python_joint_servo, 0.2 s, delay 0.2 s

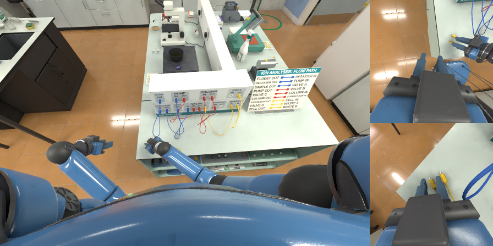R joints -49 7 76 0 -37 1, 447 200 840, 48 54 -70, 75 -67 0, 25. L joints 42 -8 135 27 -108 -47, 382 360 1026, 48 -15 -87, -30 -95 0, 30. Torso joints 760. Base. Camera 96 -5 1669, 50 -4 -87, -8 -100 0
right.servo_j([-0.848, 0.129, 1.326, -0.006, -0.653, 0.010])
right.gripper.move(0.025)
left.servo_j([0.738, -0.139, 2.348, 0.469, -1.886, -0.819])
left.gripper.move(0.030)
torso.move(0.760)
base.move(0.000, 0.000, 0.000)

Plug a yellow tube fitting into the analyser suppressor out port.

right.servo_j([-0.846, 0.146, 1.237, -0.001, -0.580, 0.003])
